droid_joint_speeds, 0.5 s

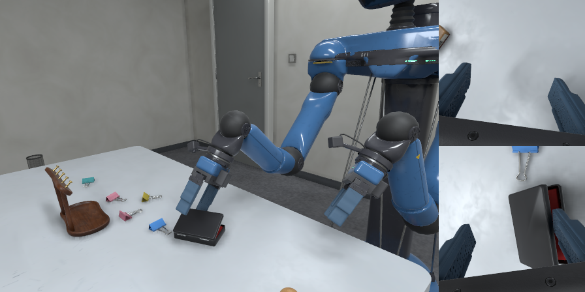R joints -9 47 82 -10 -96 -109, 758 -152 76, 55 -10 -83, -78 -42 -47, 94. L joints -9 24 128 9 -113 131, 570 103 86, 59 -24 -77, -76 -49 -43, 94. Torso joints 389. Camera 1085 363 399, -60 -75 -27, -77 64 -4

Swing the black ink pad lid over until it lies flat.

[-0.03, 0.26, -0.31, -0.02, 0.04, 0.04, 0.00, 0.00, 0.00, 0.00, 0.00, 0.00, 0.00, 0.00, 0.000]
